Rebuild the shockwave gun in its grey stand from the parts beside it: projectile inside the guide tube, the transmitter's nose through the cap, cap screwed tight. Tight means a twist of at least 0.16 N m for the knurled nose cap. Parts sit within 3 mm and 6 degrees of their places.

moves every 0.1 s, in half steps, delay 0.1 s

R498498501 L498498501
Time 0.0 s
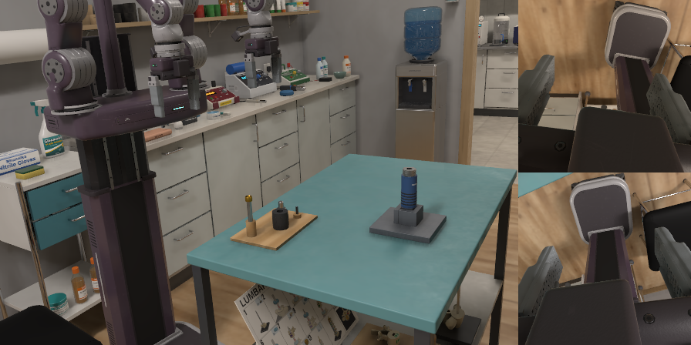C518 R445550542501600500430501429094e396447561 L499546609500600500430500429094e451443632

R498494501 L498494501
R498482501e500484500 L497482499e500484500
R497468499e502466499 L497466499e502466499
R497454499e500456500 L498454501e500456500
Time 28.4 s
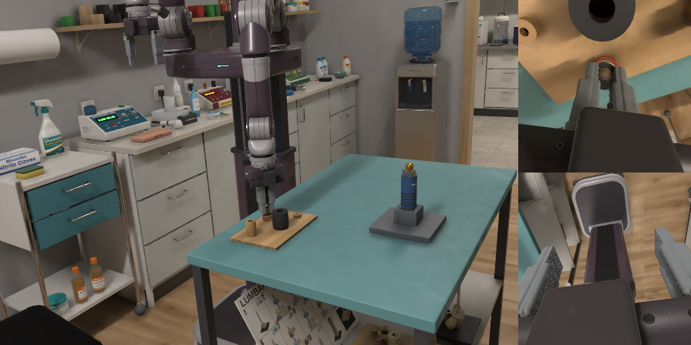C518 R412525616500600499416500554094e420422668 L493625558500600500406500465014e495499569

L501494503
L501476503
L501452503
L510426499
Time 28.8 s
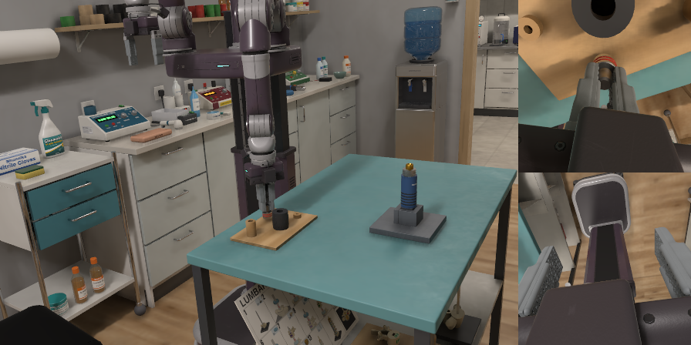C518 R412525616500600499416500554094e420422668 L493622558500600500406500465014e495497569

L523412496
L546416491
L569430486500500500500
L584446480
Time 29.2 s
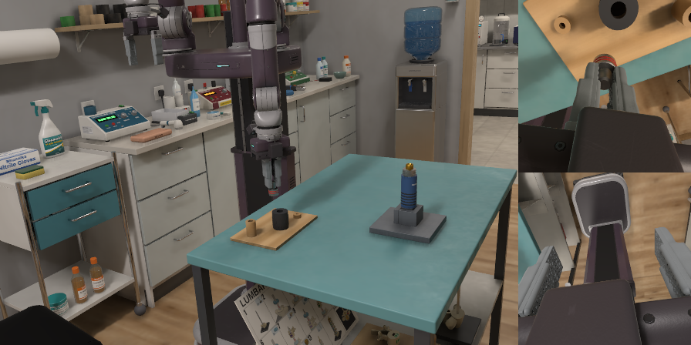C518 R412525616500600499416501554094e420422668 L501605556500600500406500465014e500481570

L592456478
L597460478
L597460478
L597458478
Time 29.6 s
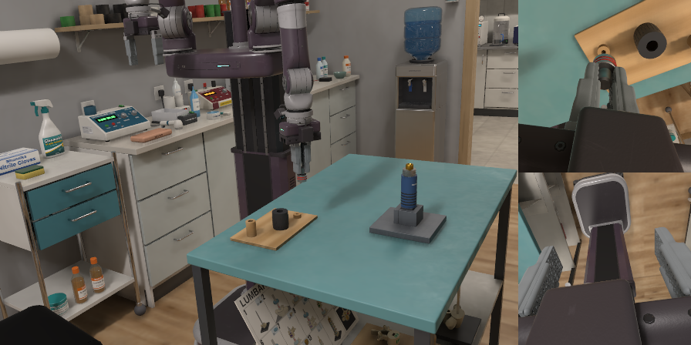C518 R412525616500600499416500554094e420422668 L521595551499600500406499465014e515472573

L596458479
L595458477
L595460477
L597462478
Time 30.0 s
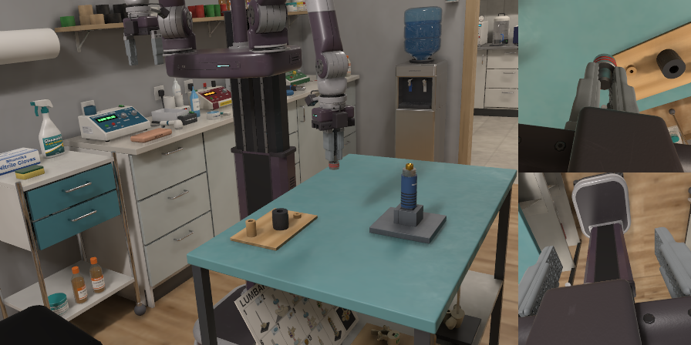C518 R412525616500600499416501554094e420422668 L541587546499600500406499465014e528468576

L598466479
L599472477
L601482478
L601494478
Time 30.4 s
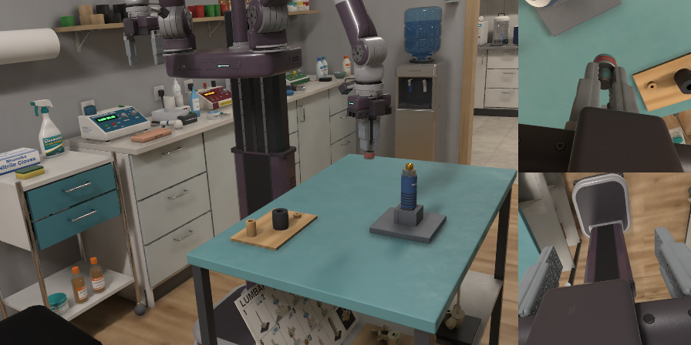C518 R412525616500600499416501554094e420422668 L565580540499600500406499465014e542471580

L596504479
L575506484499500497500
L551506489
L526502494
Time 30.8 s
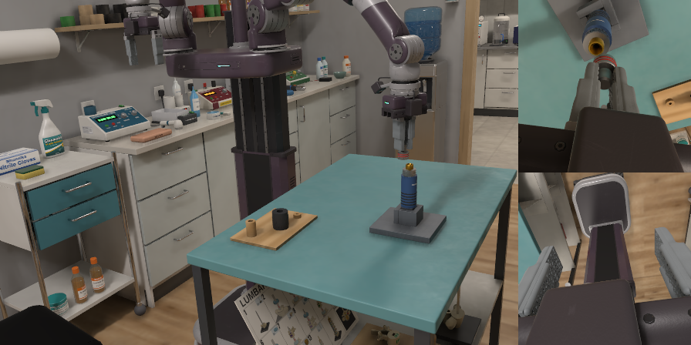C518 R413525616500600499416500554094e420422668 L582582536500600500406500465014e550481580

hold
hold
hold
L499506502
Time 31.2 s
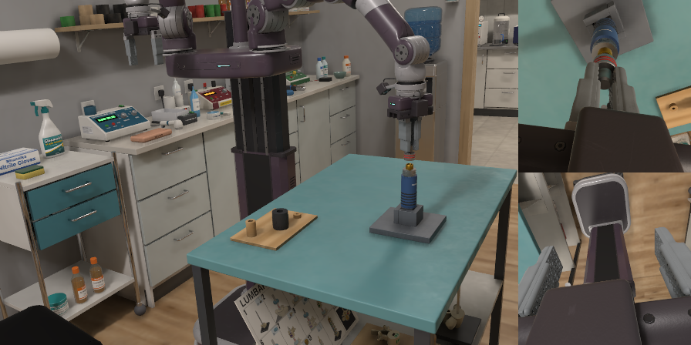C518 R412525616500600499416500554094e420422668 L583582535500600500406500465014e550482580

L500512500
L499514502
L499512502
L498510504
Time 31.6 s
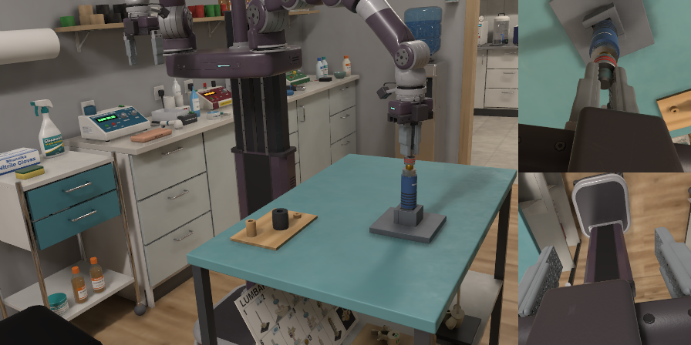C518 R412525616500600499416500554094e420422668 L583585535500600500406500465014e550484580

L498508504
L498504504
hold
hold
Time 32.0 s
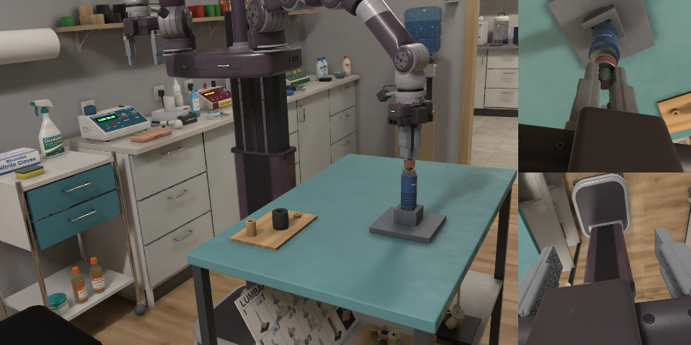C518 R412525616500600499416501554094e420422668 L583586535500600500406500465014e550486580

L498504504500500500520
hold
L499502502
L499496502500500500500
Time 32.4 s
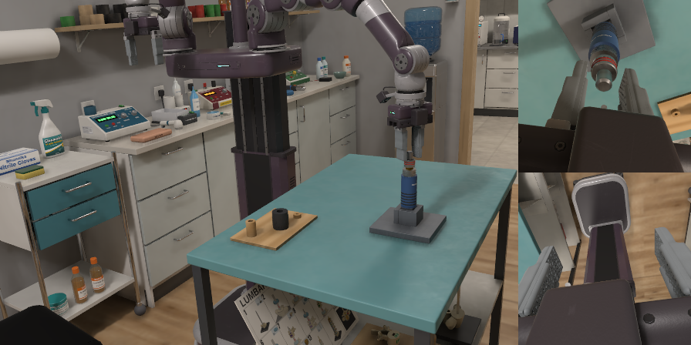C518 R412525616500600499416500554094e420422668 L583587535500600500406500465034e550486580

L498492504
L498476504500494500500
L491462504500486500530
L471464507500476500500
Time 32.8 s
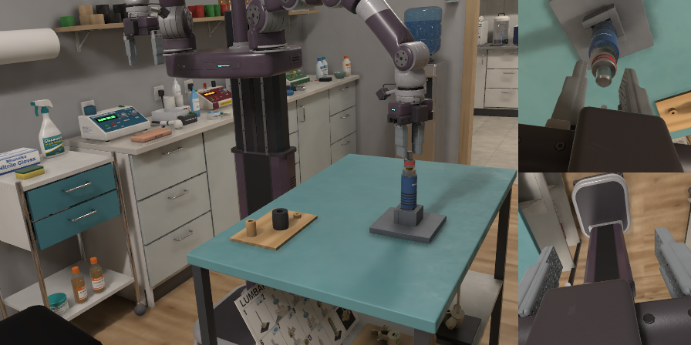C518 R412525616500600499416500554094e420422668 L583584535500600500408500462036e550485580

L451476510500470500500
L435492510500466500500
L426504510500466500500
L424512511500466500500
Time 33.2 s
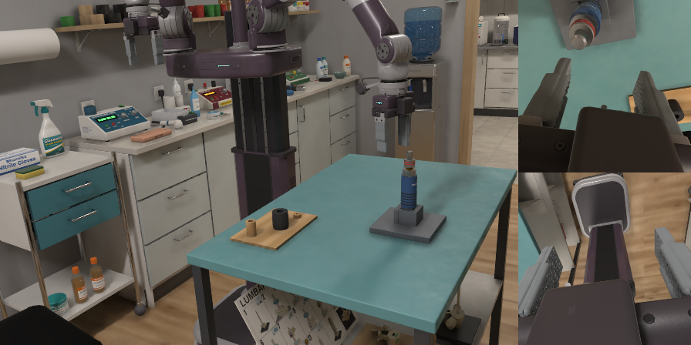C518 R412525616500600499416500554094e420422668 L569581537501600500421500439064e543474579

L425516511501464503500
L425520511501464503500
L427522512500466500500
L427524512500466500500
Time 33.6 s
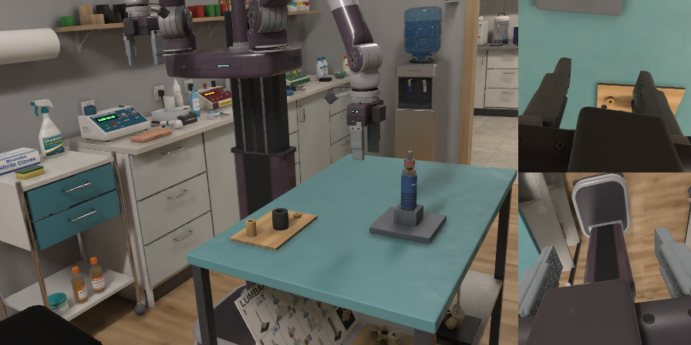C518 R412525616500600499416500554094e420422668 L555585538500600500437501422064e537472577

L425524511499466502500
L425526511499466502500
L428524511499466502500
L428524511500466500500
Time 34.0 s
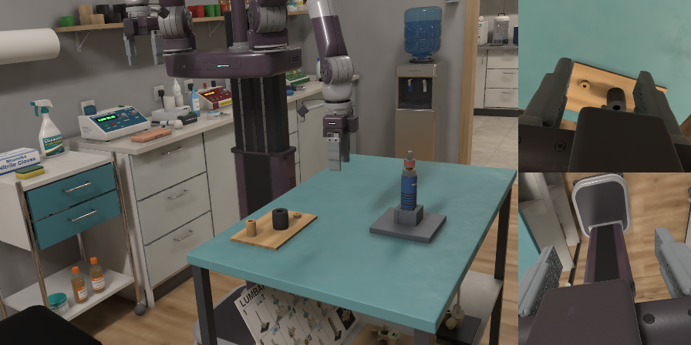C518 R412525616500600499416500554094e420422668 L539591540500600500460500409064e529473574

L428526511500466500500
L428526511499466502500
L427524512499464502500
L427524512498464499500
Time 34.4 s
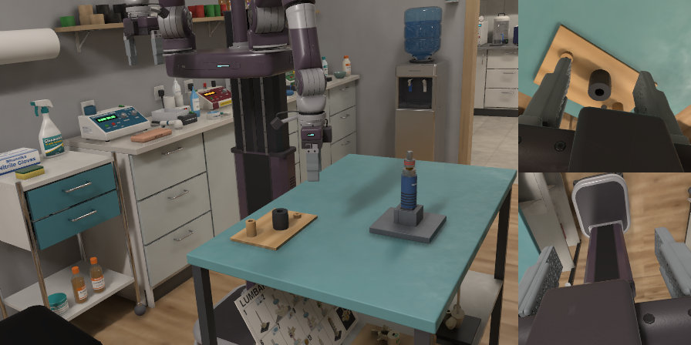C518 R412525616500600499416500554094e420422668 L521598542500600501488501401064e516477571

L428526511498466499500
L432530511499466502500
L439532508499466502500
L452542508499466502500
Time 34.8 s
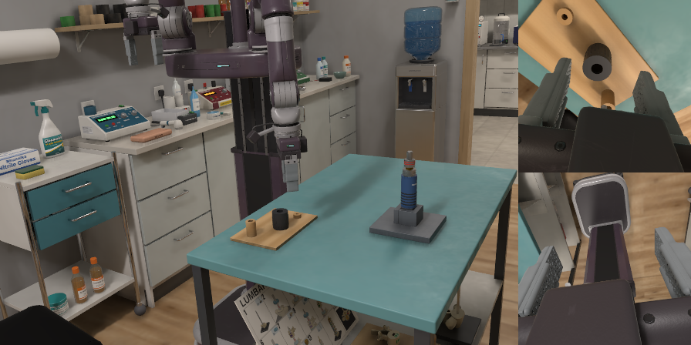C518 R412525616500600499416500554094e420422668 L508604544501600500511500401064e508480569

L467550507499466502500
L482550504499470502500
L492542502498478499500
L498522504498488499500
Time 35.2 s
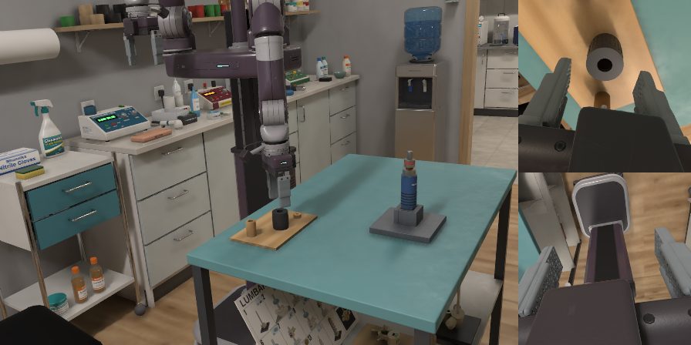C518 R412525616500600499416500554094e420422668 L502615544500600501535501406064e503490568

hold
hold
L499498502
L499500502
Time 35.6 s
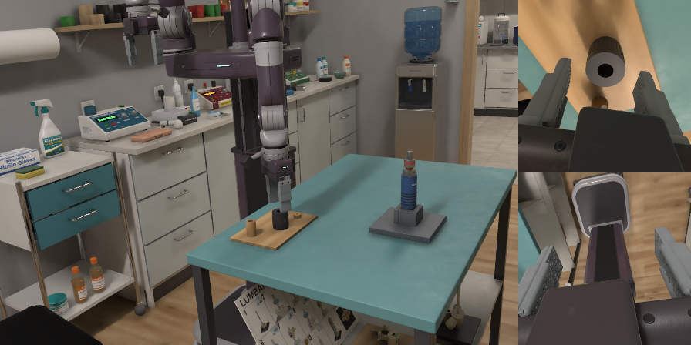C518 R412525616500600499416500554094e420422668 L502616545500600500538500407064e502493567

L500512500
L500526500
L499534502
L499534502
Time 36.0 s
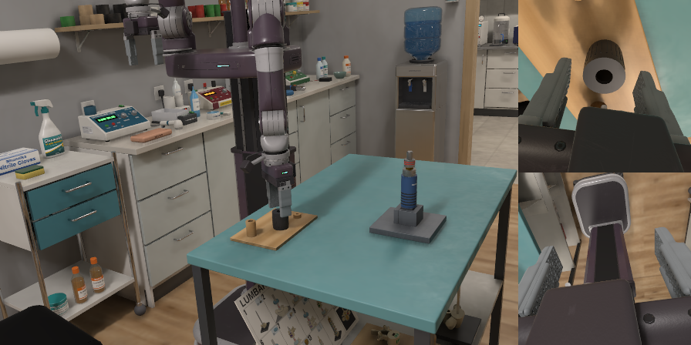C518 R412525616500600499416500554094e420422668 L502622544500600500538500407064e502498567

L499528502
L501518503
L500508504
hold
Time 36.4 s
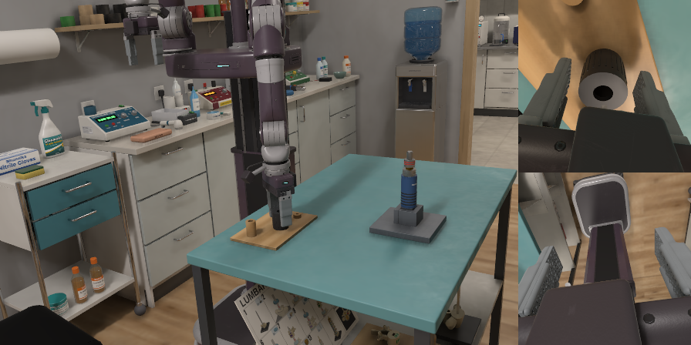C518 R412525616500600499416500554094e420422668 L502627544500600500537500407064e502503567

hold
L499496502500500500460
L499496502500500500460
L499498502500500500460
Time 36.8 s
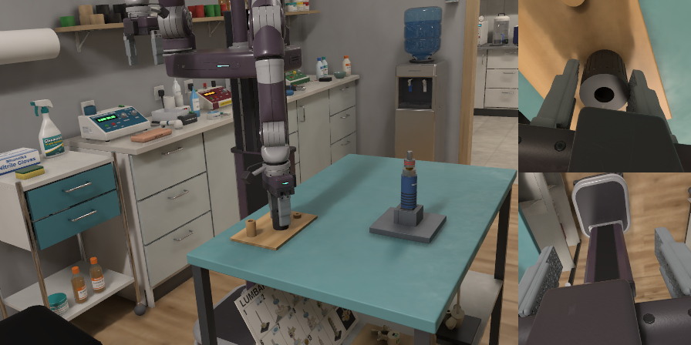C518 R412525616500600499416500554094e420422668 L502627544500600500538500407040e502503567

L499498502500500500490
L499494502500498500490
L501474503500492500490
L501452503500484500500
L505434503500476500500
